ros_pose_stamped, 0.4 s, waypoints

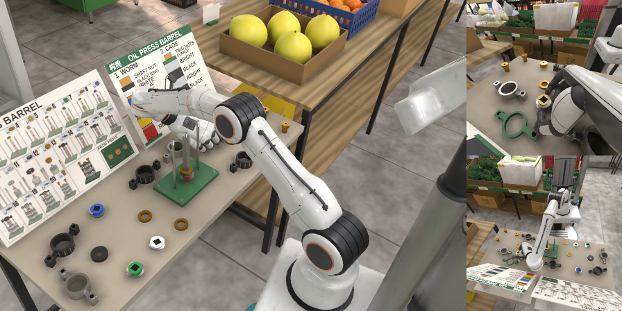R 571 -400 8, -3 -59 -81, -100 5 1, 31, tips 22 30 158, 23 103 159, 9 62 105, -14 57 94, -30 56 84. Base. Camera 73 635 959, 27 -69 -67, -91 -41 6
pose: {position: {x: 0.5712, y: -0.4005, z: 0.0085}, orientation: {x: 0.656, y: -0.688, z: 0.212, w: 0.227}}
gripper: {position: 0.0309}
thumb: {thumb_x: 0.0222, thumb_y: 0.0302, thumb_z: 0.1579}
index: {index_x: 0.0226, index_y: 0.1028, index_z: 0.1592}
middle: {middle_x: 0.0092, middle_y: 0.0619, middle_z: 0.1050}
ring: {ring_x: -0.0143, ring_y: 0.0572, ring_z: 0.0941}
little: {little_x: -0.0303, little_y: 0.0559, little_z: 0.0843}
base: {forward: 0.0000, left: 0.0000, turn_left: 0.000}

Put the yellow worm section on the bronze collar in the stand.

pose: {position: {x: 0.5709, y: -0.4008, z: 0.0078}, orientation: {x: 0.656, y: -0.688, z: 0.211, w: 0.226}}
gripper: {position: 0.0247}
thumb: {thumb_x: 0.0232, thumb_y: 0.0352, thumb_z: 0.1549}
index: {index_x: 0.0236, index_y: 0.0978, index_z: 0.1562}
middle: {middle_x: 0.0092, middle_y: 0.0619, middle_z: 0.1051}
ring: {ring_x: -0.0144, ring_y: 0.0571, ring_z: 0.0931}
little: {little_x: -0.0299, little_y: 0.0560, little_z: 0.0844}
base: {forward: -0.0002, left: -0.0001, turn_left: 0.000}
